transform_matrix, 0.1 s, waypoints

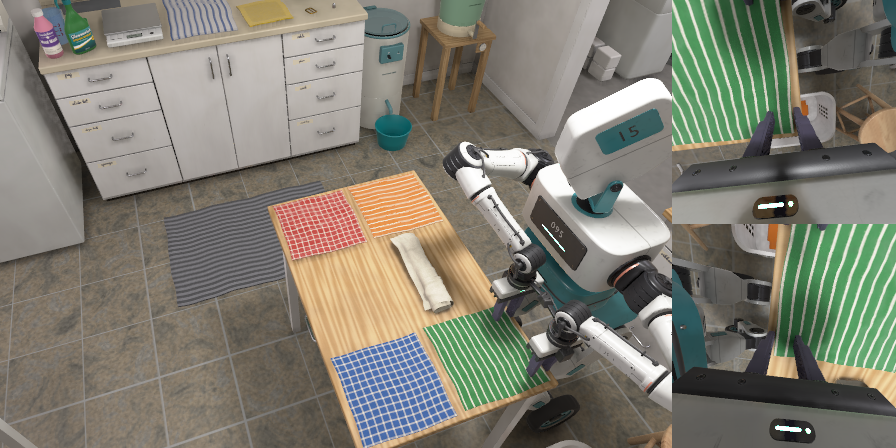R 276 61 813, 0 0 -100, 100 -1 0, 36. L 279 236 813, 0 0 -100, -100 0 0, 36. Base. Camera 1000 630 2077, -23 -62 -75, -94 34 1
right matrix: 0.005 1.000 0.000 0.276 1.000 -0.005 0.001 0.061 0.001 0.000 -1.000 0.813; gripper: 0.036
left matrix: 0.000 -1.000 0.003 0.279 -1.000 0.000 0.000 0.236 0.000 -0.003 -1.000 0.813; gripper: 0.036
base: 0.000 0.000 0.000

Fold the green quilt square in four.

right matrix: 0.004 1.000 -0.003 0.278 1.000 -0.004 0.000 0.060 0.000 -0.003 -1.000 0.813; gripper: 0.020
left matrix: 0.000 -1.000 0.005 0.281 -1.000 0.000 -0.001 0.236 0.001 -0.005 -1.000 0.811; gripper: 0.024
